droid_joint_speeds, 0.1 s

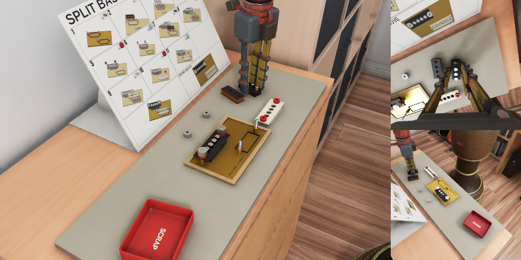R joints 3 32 34 81 1 34 -151, 634 -25 819, -1 0 -100, -53 -85 0, 28. Torso joints 245. Camera 481 785 1335, 26 -73 -63, -94 -34 0

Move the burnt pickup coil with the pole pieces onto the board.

[0.00, -0.01, 0.00, 0.01, 0.00, -0.01, 0.00, 0.73, 0.000]
